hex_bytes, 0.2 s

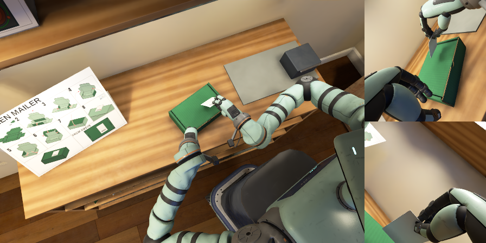R 103 849 367, -41 72 56, -43 -69 58, 0, tips 13 35 103, 18 44 105, 3 44 105. L 12 851 221, 0 100 0, 4 0 -100, 22, tips 13 -22 104, 18 -57 105, 3 -57 105. Base. Camera 1826, -3 94 33, 100 3 0

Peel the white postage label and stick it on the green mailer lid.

7F97FF7FD800800800FFF800800800800800800800800800800800800800800800B928008008008008008008008008008828B6849
